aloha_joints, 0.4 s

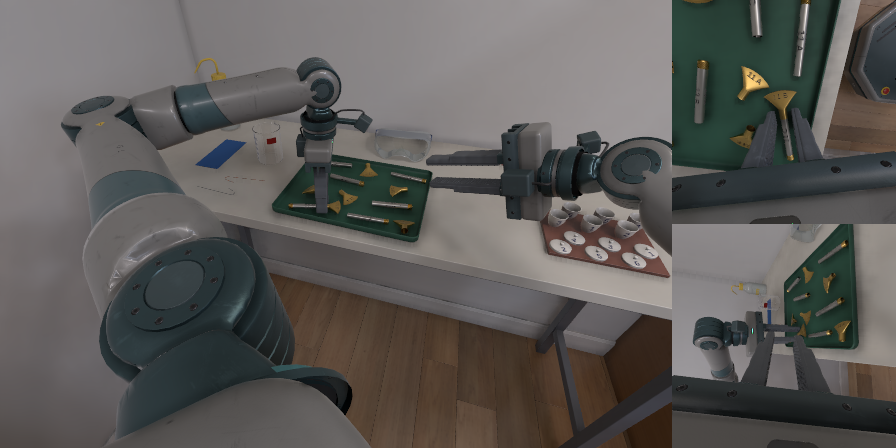R joints 81 -12 -75 74 -67 44 52, 475 432 165, -31 88 -37, 12 -35 -93, 30. L joints 98 103 -91 117 91 -97 -16, 340 617 21, 0 0 -100, -50 -87 0, 24. Torso joints 585. Camera 93 79 468, 35 67 -65, 89 -46 0
[1.719, 1.803, -1.590, 2.047, 1.595, -1.692, -0.280, 0.19, 1.410, -0.210, -1.304, 1.288, -1.177, 0.766, 0.900, 0.23, 0.585]

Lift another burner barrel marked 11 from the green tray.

[1.731, 1.723, -1.532, 2.073, 1.639, -1.749, -0.281, 0.19, 1.410, -0.209, -1.303, 1.288, -1.177, 0.767, 0.899, 0.23, 0.585]
